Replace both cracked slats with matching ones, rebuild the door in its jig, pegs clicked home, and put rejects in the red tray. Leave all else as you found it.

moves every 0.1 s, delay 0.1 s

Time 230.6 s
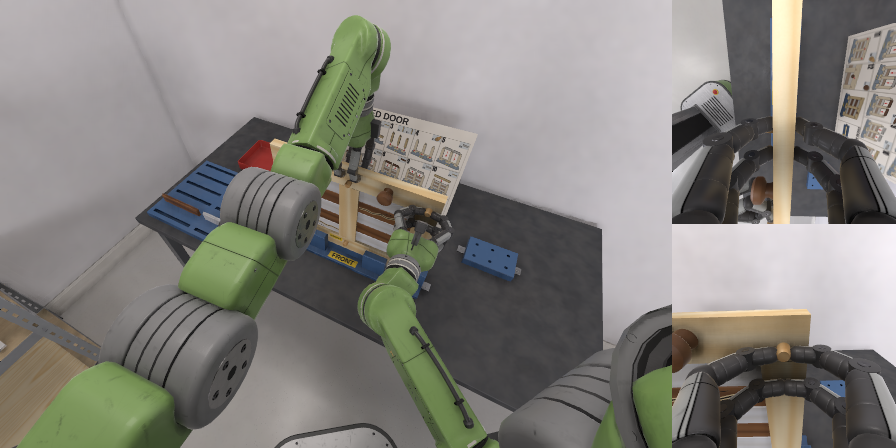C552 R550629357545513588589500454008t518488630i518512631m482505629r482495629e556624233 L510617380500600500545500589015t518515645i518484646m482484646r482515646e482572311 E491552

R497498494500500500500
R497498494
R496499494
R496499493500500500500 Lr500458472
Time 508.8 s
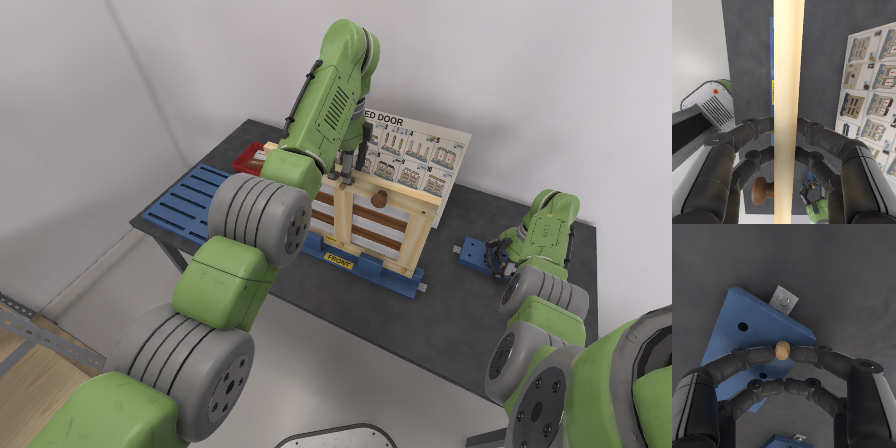C552 R614694364486599498512500401012t519485630i518513630m482507631r482493631e582616301 L507617379501600500544500590015t518516646i518485646m482485646r482516646e479572308 E491552

Rr500520486
Rt499514491i500478485m500481486
Rt499511494i500482489m500486491r500514491
Rt500509495i500484491m500488492r500512493
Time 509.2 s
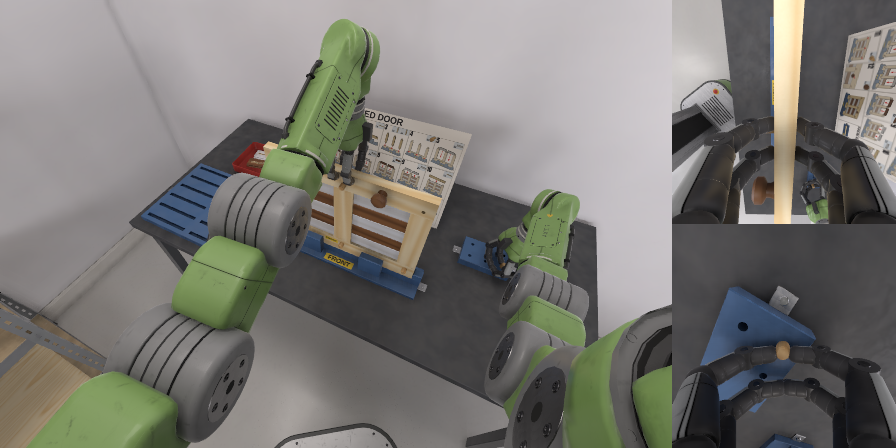C552 R614694364486599498512500401008t519487630i518512630m482505629r482494629e582616301 L507617378501600500544500590015t518516646i518485646m482485646r482516646e479572308 E491552

R499499499
Rt500509495
Rt500510494i500483489m500486491r500514492
R500497499
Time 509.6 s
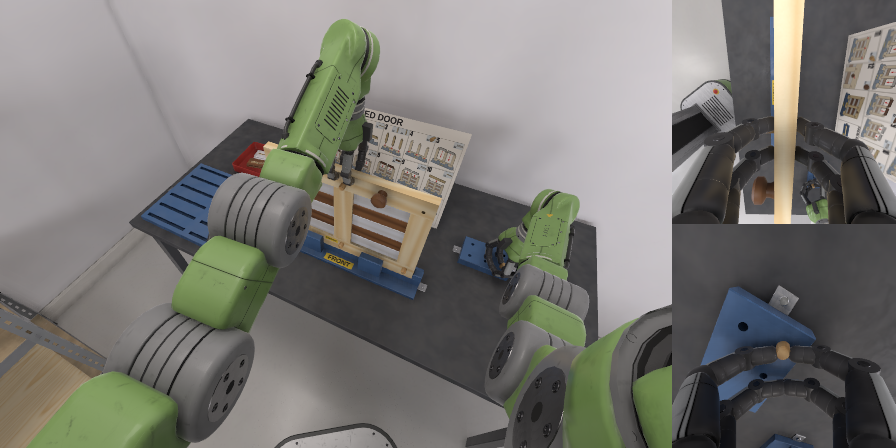C552 R614694364486599498512500401008t519488630i518512631m482505629r482494629e582616301 L507617379501600500544500590015t518516646i518485646m482486646r482516646e479572308 E491552

R499491499t500509495i500484490m500488492r500512493
R499483499
R499476498t500511494i500481488m500485490r500515491
R498471497500500499500t500513492i500478485m500482487r500518488
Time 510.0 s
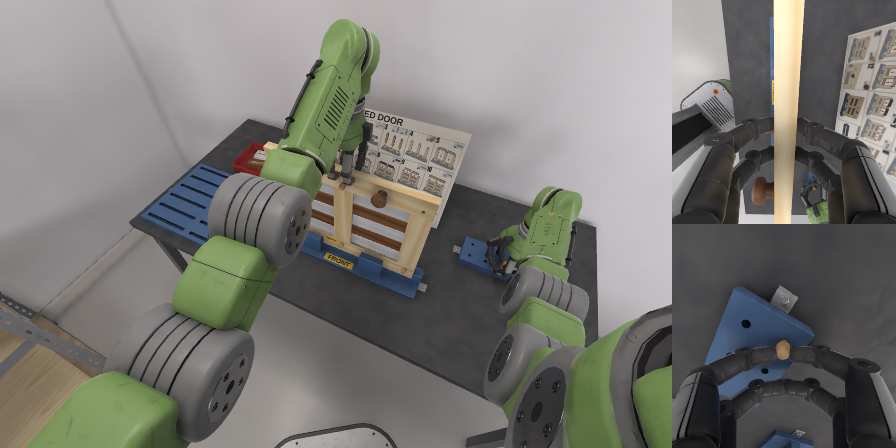C552 R614691364486599498512500401008t519488630i518512631m482505629r482495629e581616301 L507617379500600500544500590015t518516646i518485646m482485646r482516646e479572308 E491552

R492469489500500495500t500515491i500476483m500480485r500520486
R484468481501500490500t499517489i500474480m500477482r500522483
R477474473501500485500t499518487i500471477m500475479r500524480
R473480469501501482500t500519486i500470475m500474478r500525479
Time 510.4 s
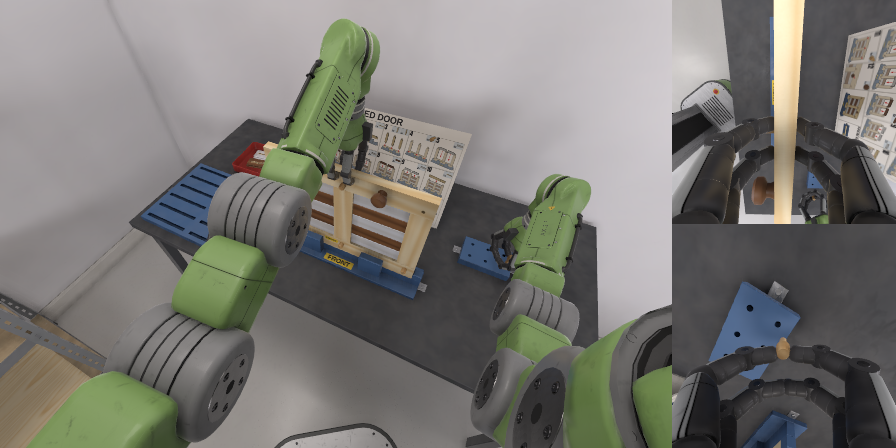C552 R611679360493600500511501401008t519488630i518512631m482505629r482495629e575619294 L507617378500600500544500590015t518516646i518485646m482485646r482516646e478572308 E491552

R470485468501501482500
R469486469500500481500
R468487470500500481500
R466487472501500481500
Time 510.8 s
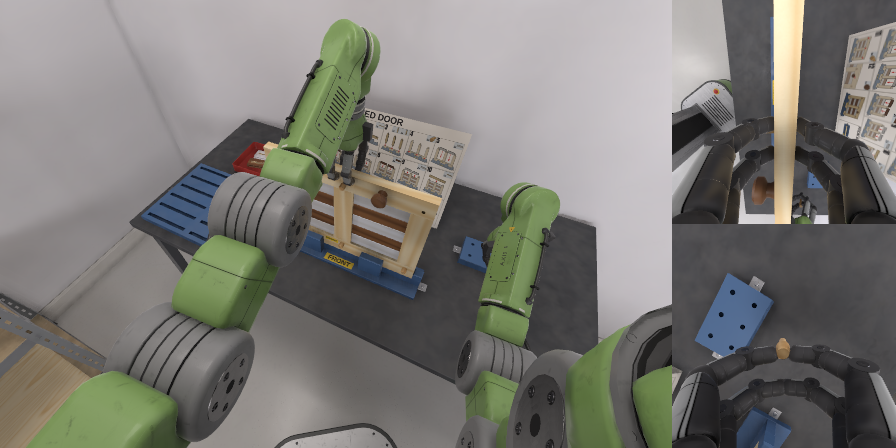C552 R601671348520598503511501401008t519488630i518512631m482505629r482495629e559628277 L507617379500600500544500590015t518516646i518485646m482486646r482516646e479572308 E491552

R464487473501500481500
R461487474501500481500
R458487476502499481500
R455488478502498481500
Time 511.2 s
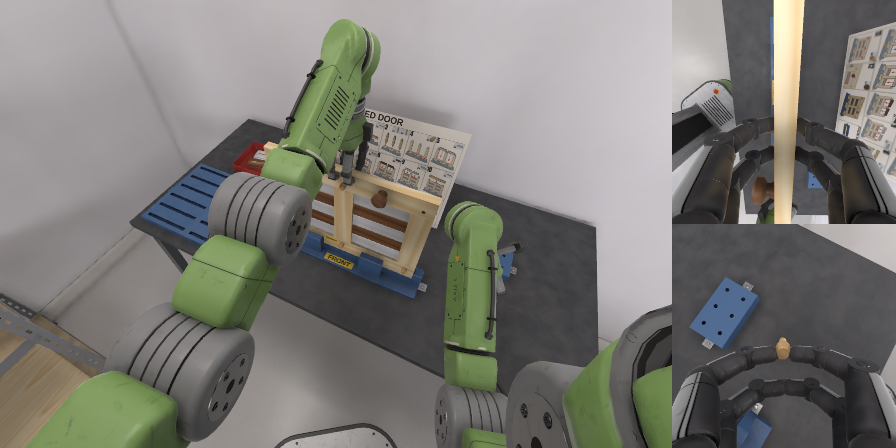C552 R587665337546588506511501401008t519488630i518512631m482505629r482495629e549631260 L507617379500600500544500590015t518516646i518485646m482486646r482516646e479572308 E491552

R454488483502496482500
R454487487503494483500
R459486491504492484500
R465485494505490486500
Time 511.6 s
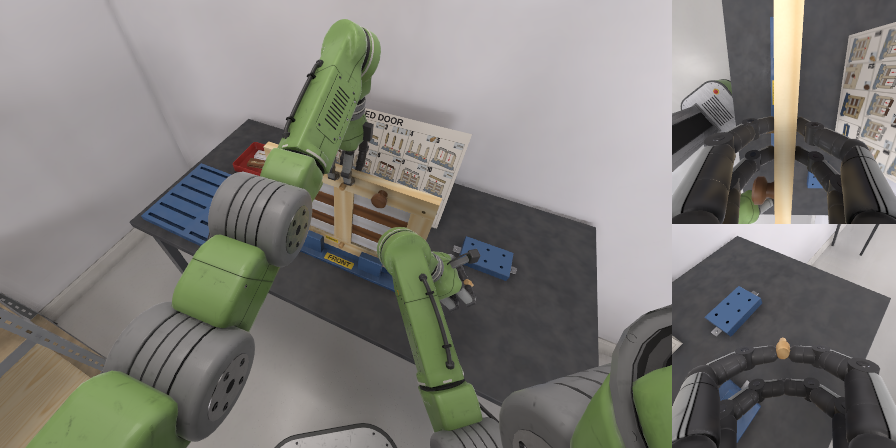C552 R568659331567573513518502402008t519488631i518512631m482505629r482495629e548630250 L507617379500600500544500590015t518516646i518485646m482486646r482516646e479572308 E491552

R471484497505488487500
R474484498506486488500
R478484500506485489500
R480484501506485490500
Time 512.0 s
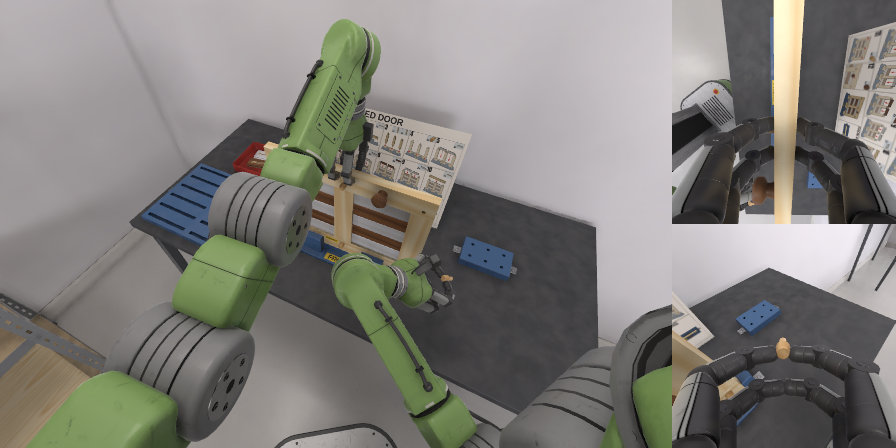C552 R556652330576557531535505406008t519488631i518512631m482505629r482495629e550629246 L507617379501600500544500590015t518516646i518485646m482486646r482516646e479572308 E491552

R482483502506485490500
R484483502506485491500
R486483503506484491500
R487484503506484491500
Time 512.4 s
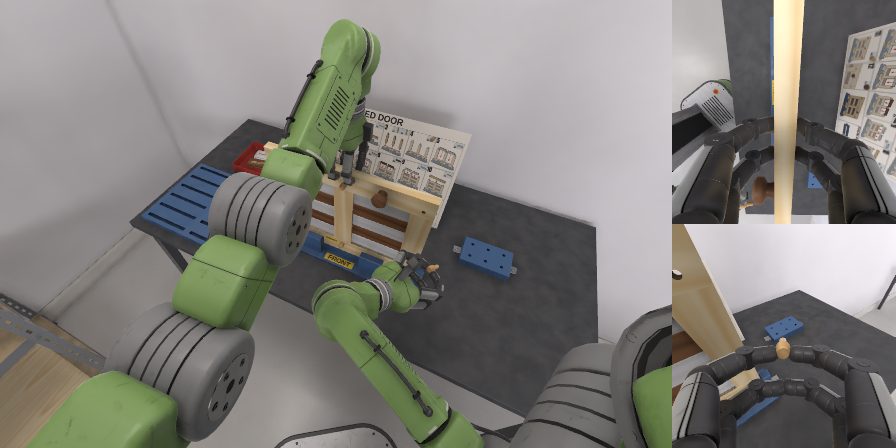C552 R548645331574543552555506417008t519488631i518512631m482505629r482495629e554630243 L507617379501600500544500590015t518516646i518485646m482486646r482516646e479572308 E491552

R487484504506484492500
R488483504506483492500
R489483505506483492500
R491483506506484492500
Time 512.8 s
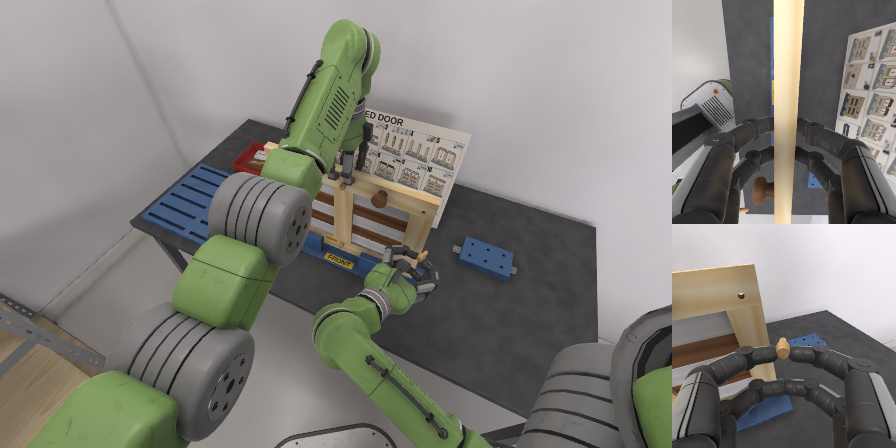C552 R543637334563529572574505433008t519488631i518512631m482505629r482495629e560630239 L507617379501600500544500590015t518516646i518485646m482486646r482516646e479572308 E491552

R495484512506484493500
R498485519506485493500
R504490522504489495500
R508494523
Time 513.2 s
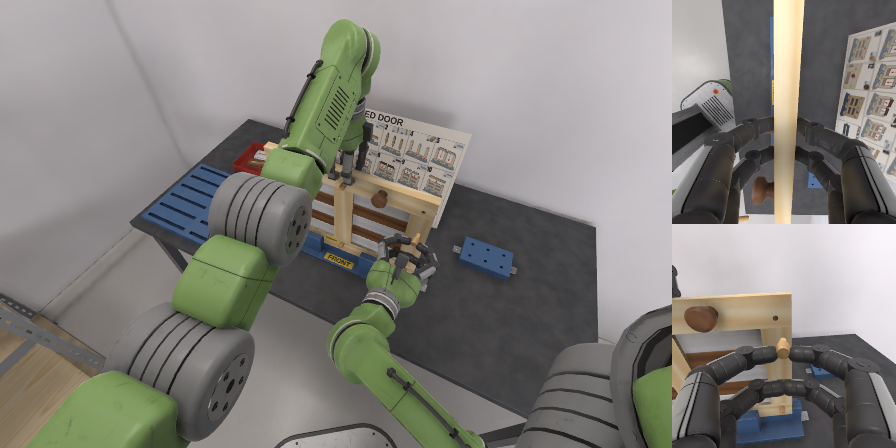C552 R540631340548517586588501452008t519488631i518512631m482505629r482495629e565629233 L507617379501600500544500590015t518516646i518485646m482486646r482516646e479572308 E491552

R509497521501498500500
R507499516501499500500
R505500508
R502499502t499518487i500472477m500476480r500524481
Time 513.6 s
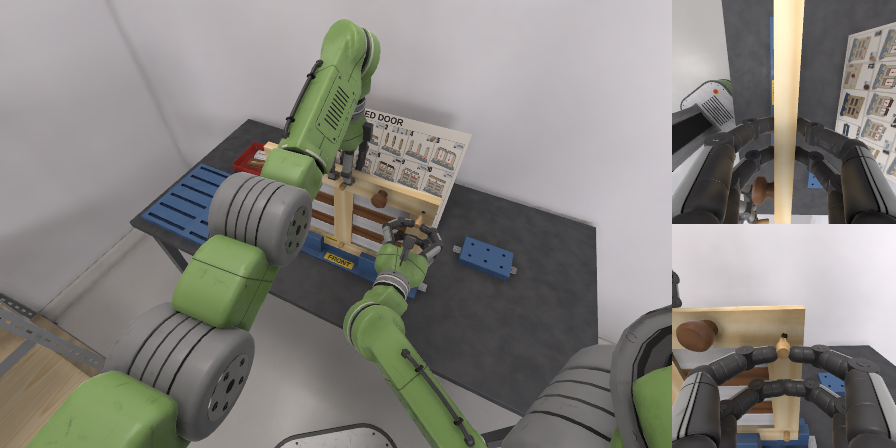C552 R543629349543515589590500456008t519488631i518512631m482505629r482495629e561630232 L507617379501600500544500590015t518516646i518485646m482486646r482516646e479572308 E491552

Rt499514490i500476482m500481485r500519486
Rt500510494i500481488m500486491r500514491
Rt500509495i500484490m500488493r500512493
R500500500
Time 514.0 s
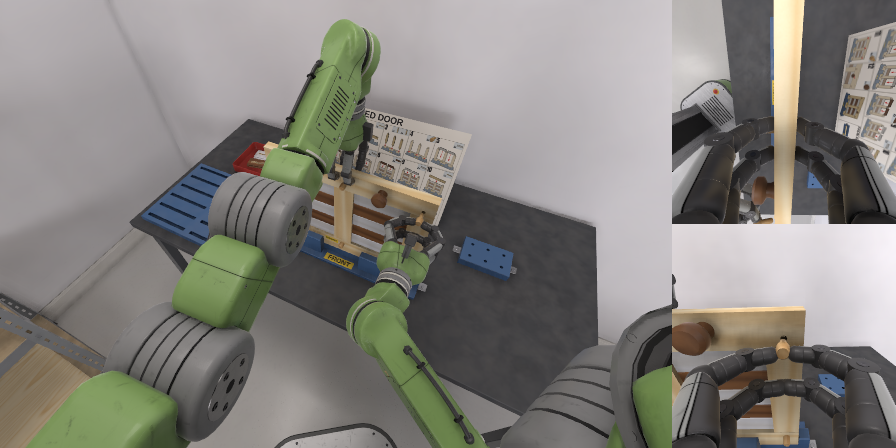C552 R544629350543514589590500456008t518488631i518512631m482505629r482495629e560631232 L507617379501600500544500590015t518516646i518485646m482486646r482516646e479572308 E491552

R501500501m500488492
R502501505 Lt500469483i500543470m500544469
R504502508
R505502510
